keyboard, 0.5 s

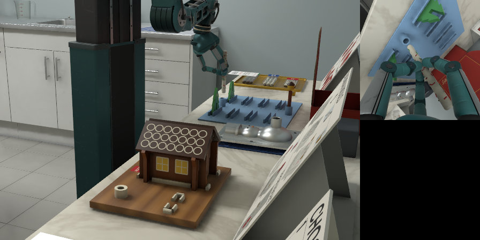R 153 304 1586, 53 85 -7, 83 -53 -18, 5, tips 0 -4 146, 11 7 150, -12 7 150. Base. Camera 1234, 1 29 96, 100 -2 0

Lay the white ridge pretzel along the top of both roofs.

> d40 r23 s91 i17 e23 j3 z6 thumb 0 -1 1 index 1 1 1 middle 0 2 1
